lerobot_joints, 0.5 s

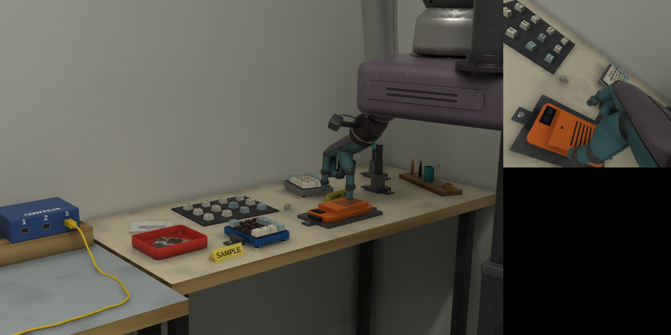R joints 35 70 -5 111 -28 -40 10, 424 -227 883, 2 3 -100, 95 -30 1, 50, tips 15 3 125, 15 92 127, 6 43 74, -10 40 66, -22 39 60. Torso joints 903. Base. Camera -442 1091 1311, 63 -74 -24, -76 -65 0
{"j1.pos": 35.3, "j2.pos": 70.1, "j3.pos": -5.5, "j4.pos": 110.7, "j5.pos": -27.9, "j6.pos": -40.3, "j7.pos": 10.3, "grip.pos": 52, "thumb_x.pos": 15.1, "thumb_y.pos": 2.6, "thumb_z.pos": 124.8, "index_x.pos": 15.4, "index_y.pos": 92.3, "index_z.pos": 127.4, "middle_x.pos": 5.9, "middle_y.pos": 43.2, "middle_z.pos": 74.1, "ring_x.pos": -10.0, "ring_y.pos": 40.3, "ring_z.pos": 65.8, "little_x.pos": -21.6, "little_y.pos": 38.6, "little_z.pos": 59.9, "t1.pos": 903.0, "forward.pos": 0.0, "left.pos": 0.0, "turn_left.pos": 0.0}

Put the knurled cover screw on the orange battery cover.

{"j1.pos": 8.0, "j2.pos": 72.0, "j3.pos": -12.3, "j4.pos": 103.8, "j5.pos": 39.0, "j6.pos": -25.8, "j7.pos": 11.3, "grip.pos": 24, "thumb_x.pos": 15.1, "thumb_y.pos": 22.9, "thumb_z.pos": 124.4, "index_x.pos": 15.4, "index_y.pos": 77.0, "index_z.pos": 125.5, "middle_x.pos": 5.8, "middle_y.pos": 43.1, "middle_z.pos": 74.9, "ring_x.pos": -10.0, "ring_y.pos": 40.3, "ring_z.pos": 65.8, "little_x.pos": -21.3, "little_y.pos": 38.5, "little_z.pos": 60.0, "t1.pos": 903.1, "forward.pos": 0.0, "left.pos": 0.1, "turn_left.pos": 0.0}
